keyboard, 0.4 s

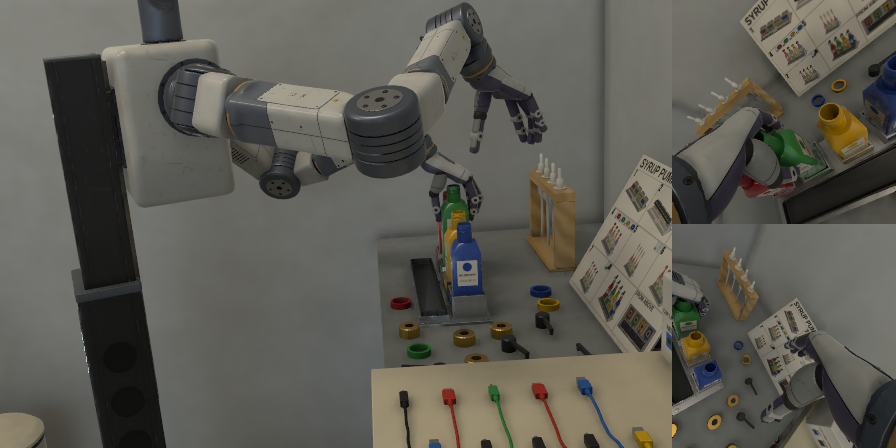R 267 235 1339, 0 100 0, 86 0 51, 96, tips 15 -12 123, 21 106 124, 4 106 125, -13 107 122, -28 104 102. L 218 432 1604, -1 100 -1, -100 -1 5, 50, tips 14 -13 124, 20 -78 125, 4 -78 125, -13 -78 122, -28 -84 110. Base. Camera 587, -2 26 97, 100 9 0

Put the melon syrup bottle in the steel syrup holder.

L> f30 x15
